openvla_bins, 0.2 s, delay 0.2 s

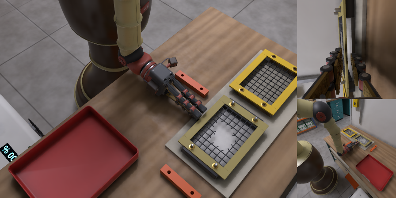R 142 38 869, 72 65 -24, -12 46 88, 17. Base. Camera 1580, 0 -56 -83

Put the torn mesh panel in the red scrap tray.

131 130 126 128 128 128 33 128 128 128
